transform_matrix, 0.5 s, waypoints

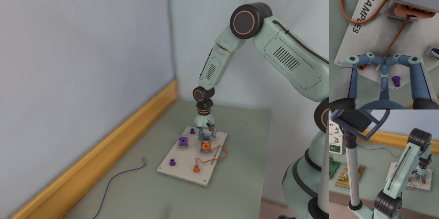R 451 52 819, 0 0 -100, 84 55 0, 7, tips 0 -13 132, 9 7 131, -9 7 131. Base. Camera -137 689 1460, 72 -51 -47, -62 -78 -10
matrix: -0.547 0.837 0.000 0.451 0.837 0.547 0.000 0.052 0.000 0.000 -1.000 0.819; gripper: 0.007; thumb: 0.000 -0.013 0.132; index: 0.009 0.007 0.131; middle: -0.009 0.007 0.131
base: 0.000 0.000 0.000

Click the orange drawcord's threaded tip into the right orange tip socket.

matrix: -0.535 0.845 0.006 0.455 0.845 0.535 -0.008 0.047 -0.010 0.001 -1.000 0.815; gripper: 0.000; thumb: 0.000 -0.011 0.131; index: 0.008 0.005 0.130; middle: -0.007 0.004 0.130
